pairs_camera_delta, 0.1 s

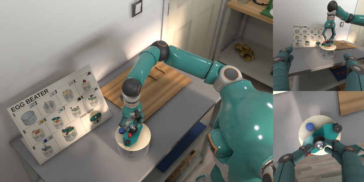R -19 151 1244, 0 70 71, 81 -42 41, 30, tips 0 -24 145, 12 23 147, -12 23 147. L 64 369 993, -49 -58 66, 87 -35 34, 126, tips 0 75 145, 12 -74 147, -12 -74 147. Base. Camera 1170, 0 -70 -72

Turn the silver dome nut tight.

R: position x=+2 y=+1 z=-1 rotation rx=+0.0 ry=-19.1 rz=-19.8 grip=+1 thumb thumb_x=+0 thumb_y=+0 thumb_z=+0 index index_x=+0 index_y=+0 index_z=+0 middle middle_x=+0 middle_y=+0 middle_z=+0 | L: position x=+0 y=+0 z=+0
